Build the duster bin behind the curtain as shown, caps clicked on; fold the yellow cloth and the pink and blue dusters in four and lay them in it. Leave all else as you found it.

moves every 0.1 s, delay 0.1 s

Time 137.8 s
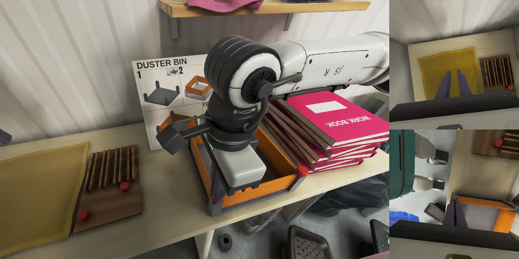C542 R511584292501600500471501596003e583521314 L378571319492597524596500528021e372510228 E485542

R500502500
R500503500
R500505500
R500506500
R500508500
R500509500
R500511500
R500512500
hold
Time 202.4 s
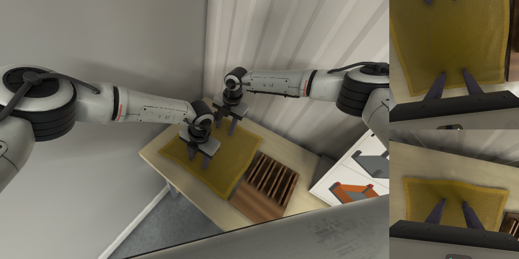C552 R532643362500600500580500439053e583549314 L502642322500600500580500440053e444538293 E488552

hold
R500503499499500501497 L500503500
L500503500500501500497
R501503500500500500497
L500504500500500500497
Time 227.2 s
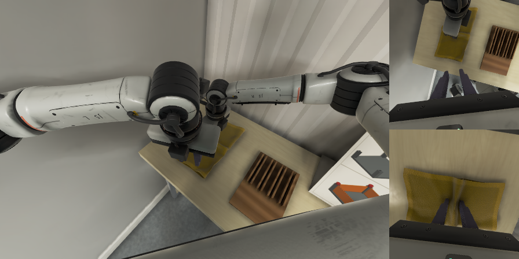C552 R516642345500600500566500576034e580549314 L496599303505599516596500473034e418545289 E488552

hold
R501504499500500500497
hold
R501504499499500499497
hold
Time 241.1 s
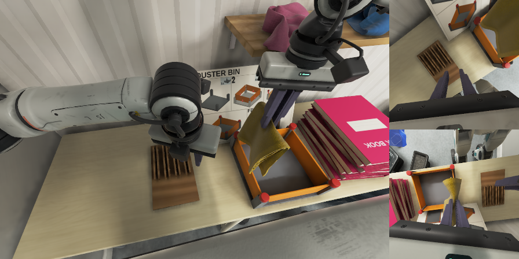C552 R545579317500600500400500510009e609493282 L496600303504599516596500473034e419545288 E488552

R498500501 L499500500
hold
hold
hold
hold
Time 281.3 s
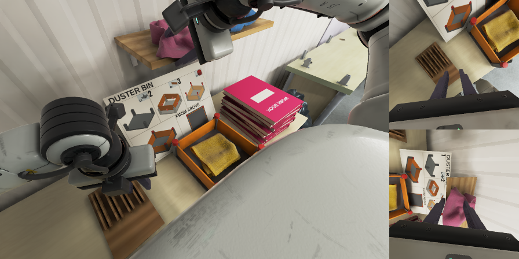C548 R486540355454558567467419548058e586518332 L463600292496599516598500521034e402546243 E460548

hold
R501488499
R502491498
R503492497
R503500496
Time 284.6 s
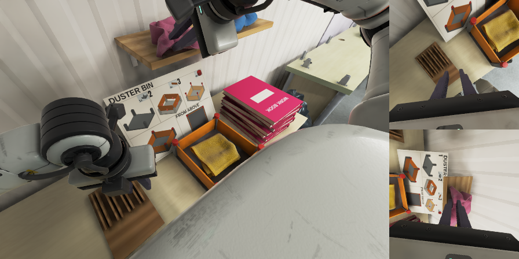C548 R486536354453556569469417546007e586518332 L463600292496599517598500521034e402546243 E460548

R500500500500500500497
hold
R500500500500500500497
hold
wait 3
R500495499498501499500
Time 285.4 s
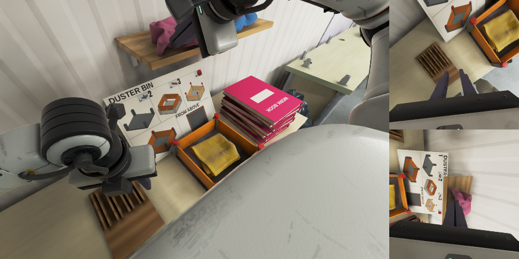C548 R486536354453556569469417546002e586518332 L463600292496599517598500521034e402546243 E460548

R501489499496503498500
R501483498495505497500
R501479497493506495500
R502474495490508494500
R503471493488509494500
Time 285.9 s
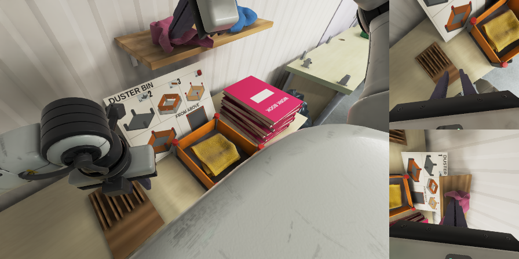C548 R487529354461563566468423555002e580511333 L463600292496599517598500521034e402546243 E460548

R503473492488510495500e475470496
R504477491488511496500e480470492
R505481490489512497500e484472489
R505483490489512498500e486474487
R505484490489513498500e487475486
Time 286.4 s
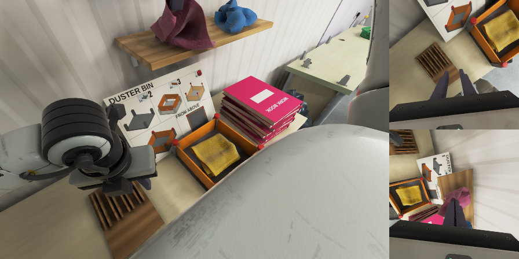C548 R489516349479580556475440576002e568495330 L463601292496599517598500521034e402546243 E460548

R505485489489513498500e488476485
R504485488489512498500e488478485
R504484489489512498500e487480485
R505485489489513498500e489478481
R505486488489513498500e491476475
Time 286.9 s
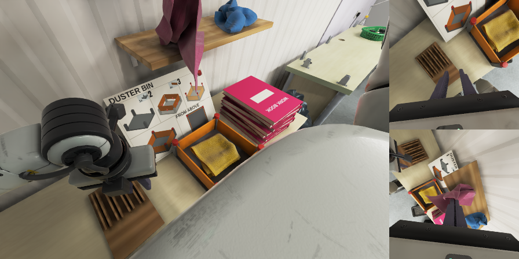C548 R492507343494591540493459591002e561483322 L463601292496599517598500521034e402546243 E460548

R505487488490513499500e493477474
R504490489491514500500e495481477
R505495489493515502500e498487483
R505499489494515502500e501493488
R505501489495516502500e502495492
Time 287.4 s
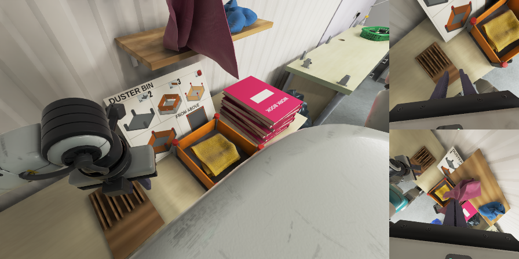C548 R494501337503597524517476596002e557472310 L463601292496599517598500521034e402546243 E460548

R505501489495516503500e503496494
R505502489495516503500e505498495
R505502489495516503500e505499496
R505502489495516502500
R505502489495516502500
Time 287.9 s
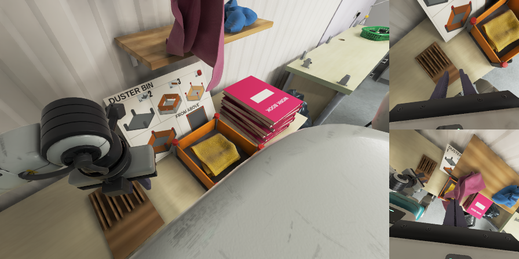C548 R497502330503599513546487588002e559470307 L463600292496599517598500521034e402546243 E460548

R504502488495516502500
R504502489495515503500
R504501491495514503500
R503501492496512502500
R502501494497508501500e504502503
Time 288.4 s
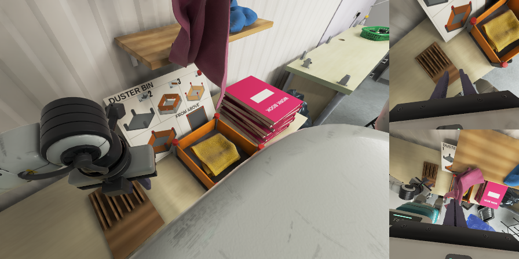C548 R499503325501600503570497571002e563470306 L463600292496599517598500521034e402546243 E460548

R501501496498506500500e503503505
R501500498e501503504
Re500501500
hold
hold
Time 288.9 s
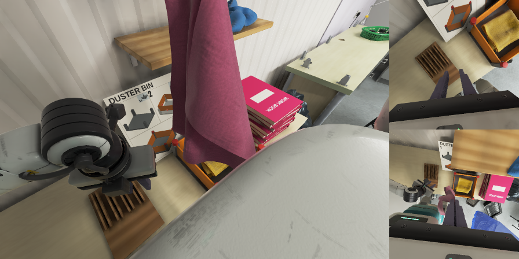C548 R500503323500600500576500564002e564471307 L463601292496599517598500521034e402546243 E460548

R500500500500500501500
hold
R500500500
hold
hold
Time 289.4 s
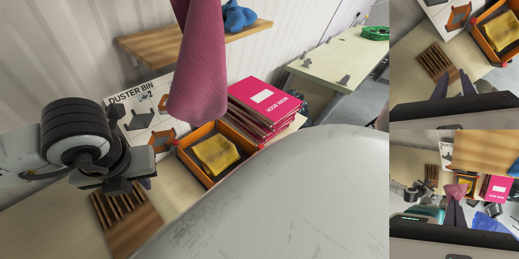C548 R500503323500600500576500565002e565471307 L463600292496599517598500521034e402546243 E460548

B500500501
B500500507
B500500516
B500500526
R499500500 B500500536
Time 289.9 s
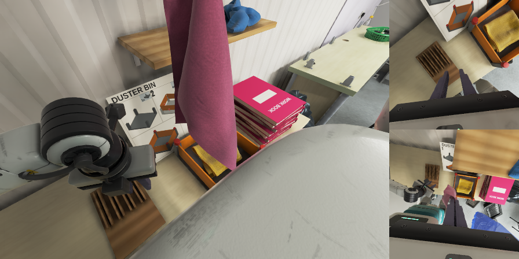C548 R500503323500600500576500565002e564471307 L463600292496599517598500521034e401546243 E460548

R499500500 L499500500 B500500546
B500500554
B500500561
L500500499 B500500567
R499500499 B500500572
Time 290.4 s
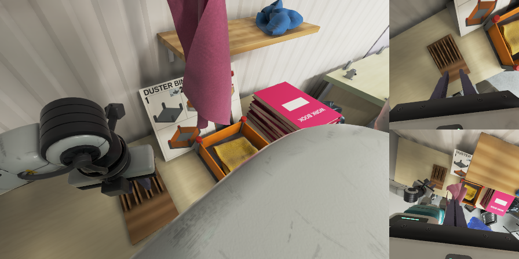C548 R500503323500600500576500564002e564471307 L463600292496599517598500521034e401546243 E460548

B500500575
B500500578
R500500500500499500500 L500500500 B500500579
B500500579
B500500577
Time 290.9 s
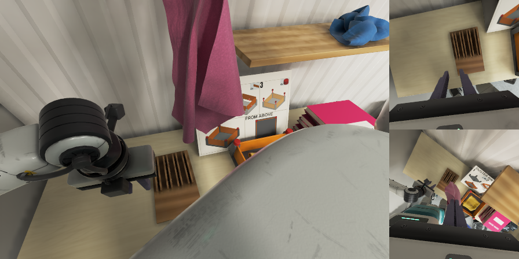C548 R500503322500600500576500565002e564471307 L463600292496599517598500521034e401546243 E460548

B500500574
B500500570
B500500565
B500500559
B500500551
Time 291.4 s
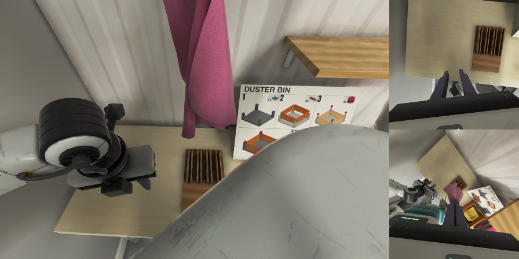C548 R500503322500600500576500565002e564471307 L463600292496599517598500521034e401546243 E460548

R501500500 B500500542
B500500533
B500500523
R501499500 B500500513
L501500501
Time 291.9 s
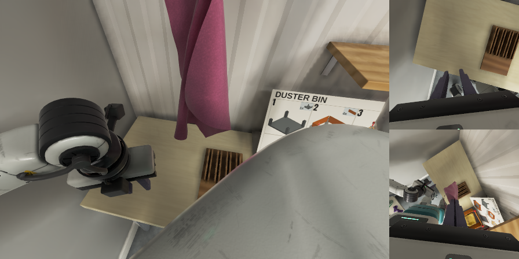C548 R500503322500600500576500565002e564471307 L463600292496599517598500521034e401546243 E460548

R501500500
hold
hold
R500500500
hold
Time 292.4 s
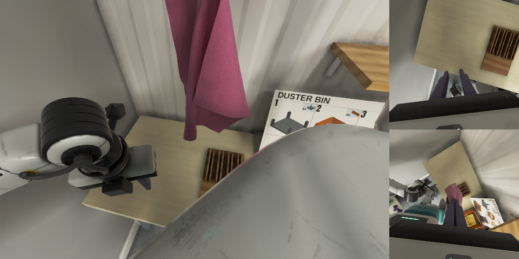C548 R500503322500600500576500565002e564471307 L463601292496599517598500521034e402546243 E460548

hold
hold
E506499
E527497
E553494
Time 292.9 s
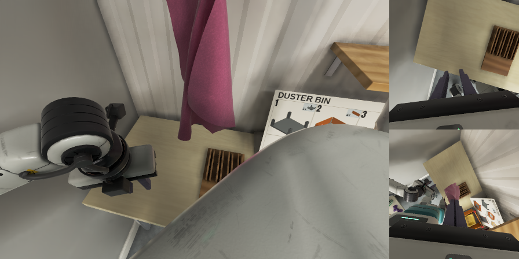C548 R500503322500600500576500564002e565471306 L463601292496599517598500520034e402546244 E460548

E569493
E562493
hold
hold
hold
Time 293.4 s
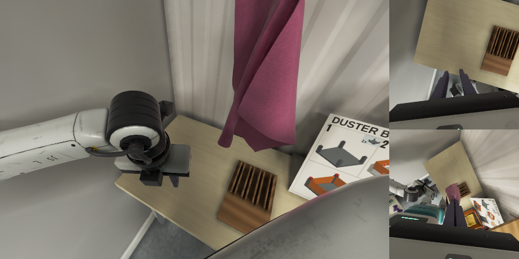C546 R526504318500600500591500540002e583472285 L482601299501599517600500492034e409547270 E477546

hold
hold
hold
hold
hold
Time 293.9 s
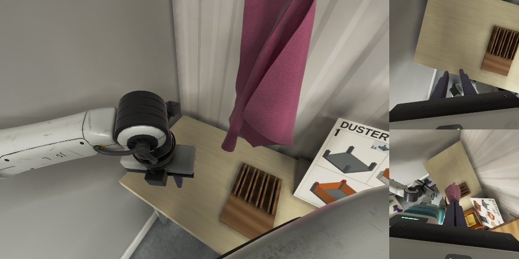C546 R528504317500600500592500539002e584472283 L483601300502599517600500490034e410547272 E478546

hold
hold
hold
hold
hold
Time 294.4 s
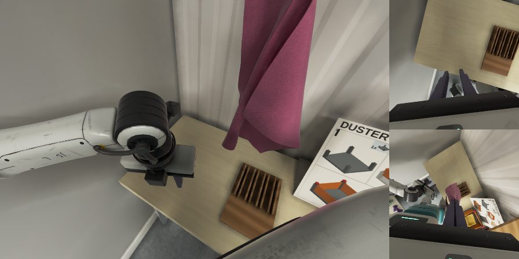C546 R528504317500600500592500539002e584472283 L483601300502599517600500490034e410547272 E478546

hold
hold
hold
hold
hold
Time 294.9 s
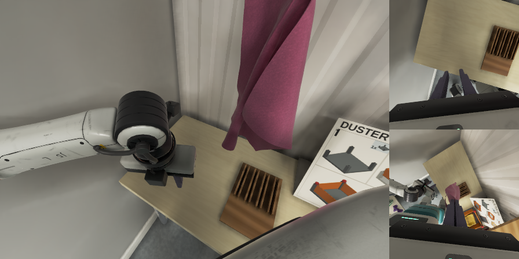C546 R528504317500600500592500539002e584472283 L483601300502599517600500490034e410547272 E478546

hold
hold
hold
hold
hold
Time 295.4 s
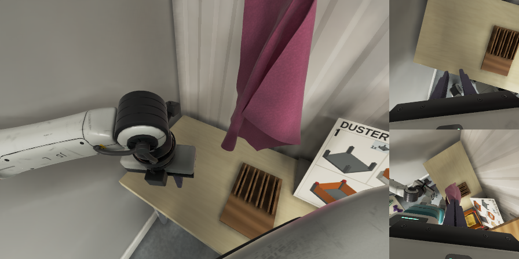C546 R528504317500600500592500539002e584472283 L483601300502599517599500490034e410547272 E478546

hold
hold
hold
hold
hold
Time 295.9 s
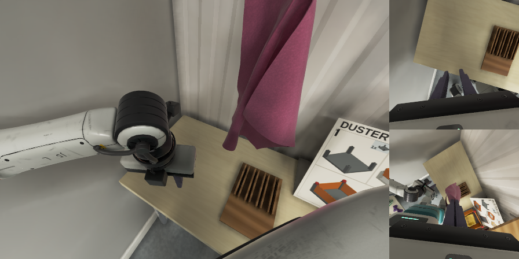C546 R528504317500600500592500539002e584472283 L483601300502599517599500490034e410547272 E478546

hold
hold
hold
hold
hold
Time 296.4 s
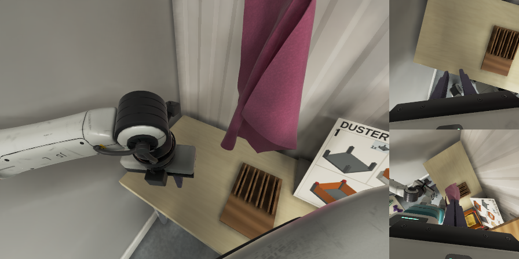C546 R528504317500600500592500539002e584472283 L483601300502599517599500490034e410547272 E478546

hold
hold
hold
hold
hold
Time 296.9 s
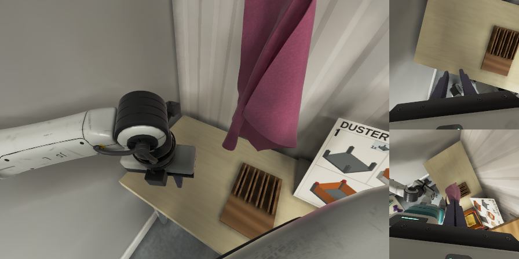C546 R528504317500600500592500539002e584472283 L483601300502599517600500490034e410547272 E478546

hold
hold
hold
hold
hold
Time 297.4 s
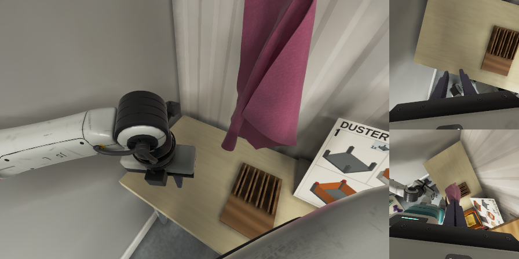C546 R528504317500600500592500539002e584472283 L483601300502599517599500490034e410547272 E478546

hold
hold
hold
hold
hold
hold
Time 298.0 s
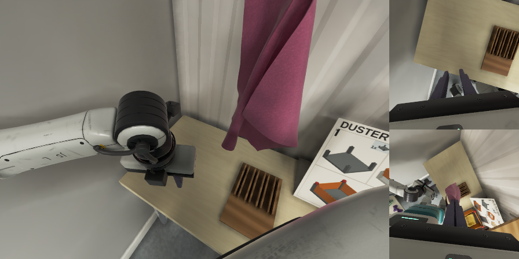C546 R528504317500600500592500539002e584472283 L483601300502599517599500490034e410547272 E478546

hold
hold
hold
R500501502501499501500 L501498501502501500503
R500501505503498502500e506505504 L503496503504502499500
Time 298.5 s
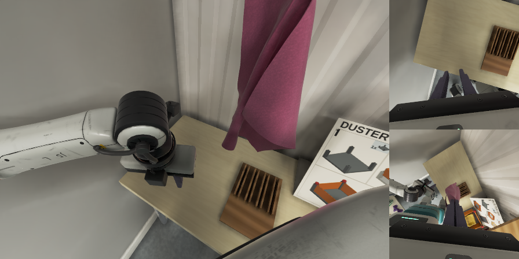C546 R528504318500600500592500539002e584472283 L483601300502598517599500490034e410547272 E478546

R501502507504497503500e509508507 L505494504506502499500
R501503510505495504500e512509507 L507492506507503498500
R500503512506494505500e514512508 L509489507509504498500
R500504514508494506500e516515510 L509487509511505498500
R501504515509494507500 L510487509512505497500
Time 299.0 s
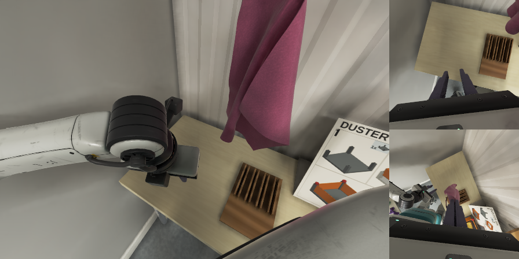C546 R528505323492599509589503546002e589476286 L487597303506595531599499484037e409545272 E478546

R501504515508493507500 L510487509512505497500
R501503514508493506500 L510486508512505498500
R501504515508493506500e516516505 L511486509512506497500
R501504515508493506500e516520508 L512486509512506497500
R500503515508493507500e516520507 L512486509512505497500
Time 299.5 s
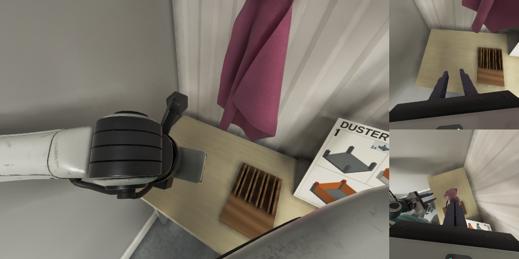C546 R528507331478595523582505558002e599484289 L492589308515585550596499473037e409543272 E478546

R500503514508494507500e515520507 L513486509511506496500
R501503514509494506500e515521507 L515486509511506495500
R501503515509493506500e514520504 L515487510511506495500
R501503515508493506500 L515486510511506495500
R500503514508493507500 L515486509511506495500
